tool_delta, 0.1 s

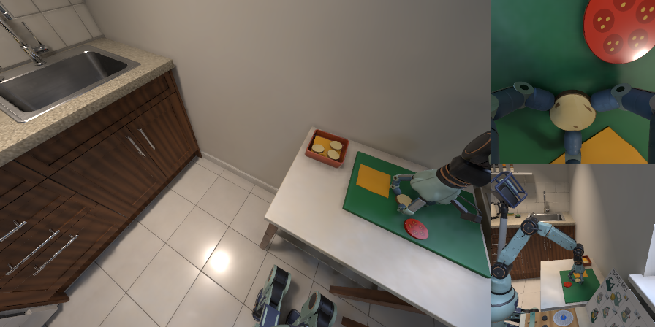R 506 503 201, 0 100 0, -97 0 24, 39, tips 0 -28 132, 23 13 132, -24 13 132. Base. Camera 514, 0 82 57, 100 0 0

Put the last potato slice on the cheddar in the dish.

R500500497500500500485t500501500i498499500m502499500
